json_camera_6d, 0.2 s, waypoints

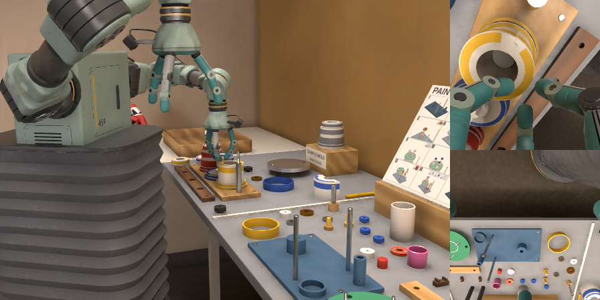R -93 -100 962, 2 98 21, 22 -21 95, 142, tips 0 -82 147, 71 41 147, -71 41 147. L -18 18 1580, 3 98 21, -22 21 -95, 25, tips 0 21 147, 19 -10 147, -17 -10 146. Base. Camera 473, -2 -98 -21
{"right": {"position": [-0.093, -0.100, 0.962], "rotation": [-0.975, -0.029, 0.218, 0.219, -0.210, 0.953], "gripper": 0.142, "thumb": [0.000, -0.082, 0.147], "index": [0.071, 0.041, 0.147], "middle": [-0.071, 0.041, 0.147]}, "left": {"position": [-0.018, 0.018, 1.580], "rotation": [0.975, 0.014, -0.223, -0.221, 0.211, -0.952], "gripper": 0.025, "thumb": [0.000, 0.021, 0.147], "index": [0.019, -0.010, 0.147], "middle": [-0.017, -0.010, 0.146]}, "base": [0.000, 0.000, 0.000]}

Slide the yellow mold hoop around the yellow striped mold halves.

{"right": {"position": [-0.093, -0.100, 0.961], "rotation": [-0.975, -0.028, 0.219, 0.219, -0.211, 0.953], "gripper": 0.142, "thumb": [0.000, -0.082, 0.147], "index": [0.071, 0.041, 0.147], "middle": [-0.071, 0.041, 0.147]}, "left": {"position": [-0.018, 0.011, 1.579], "rotation": [0.975, 0.027, -0.220, -0.221, 0.211, -0.952], "gripper": 0.026, "thumb": [0.000, 0.022, 0.147], "index": [0.019, -0.010, 0.147], "middle": [-0.018, -0.011, 0.146]}, "base": [0.000, 0.000, 0.001]}
